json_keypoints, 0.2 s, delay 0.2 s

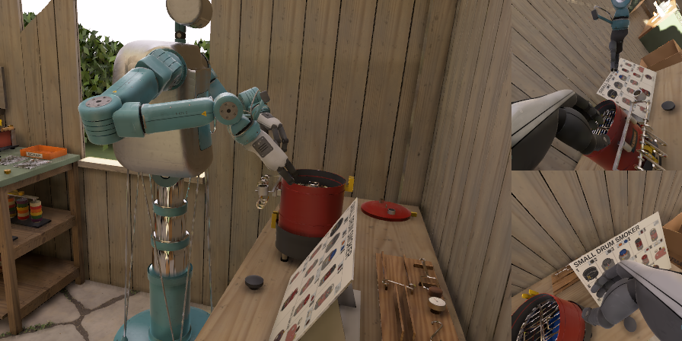R 412 -423 1128, 40 71 -58, 56 -69 -46, 31, tips 15 24 124, 21 69 125, 5 70 125. L 376 -162 1107, 23 -26 -94, -60 72 -35, 21, tips 15 -29 125, 21 -64 125, 4 -65 125. Base. Camera 386 -1417 1401, -5 96 -27, 100 7 6
{"right": {"points": [363.9, -508.4, 1197.6, 398.2, -405.6, 1140.2, 426.6, -440.8, 1116.7], "thumb": [15.1, 23.7, 124.1], "index": [20.8, 69.2, 124.8], "middle": [4.5, 70.1, 124.8]}, "left": {"points": [348.5, -130.4, 1219.5, 363.9, -147.3, 1100.0, 388.2, -176.6, 1114.2], "thumb": [14.9, -28.8, 124.5], "index": [21.3, -64.4, 125.0], "middle": [3.7, -64.6, 125.1]}, "base": [0.0, 0.0, 0.000]}

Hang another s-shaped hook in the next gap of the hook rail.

{"right": {"points": [363.7, -510.1, 1196.7, 398.0, -407.2, 1139.5, 426.3, -442.3, 1116.0], "thumb": [15.2, 23.5, 124.1], "index": [20.7, 69.2, 124.7]}, "left": {"points": [348.3, -132.1, 1219.4, 363.8, -148.8, 1099.8, 388.0, -178.1, 1113.9], "thumb": [15.1, -29.1, 123.7], "index": [21.3, -64.5, 125.0], "middle": [3.7, -64.6, 125.0]}, "base": [-7.7, -52.7, 0.103]}
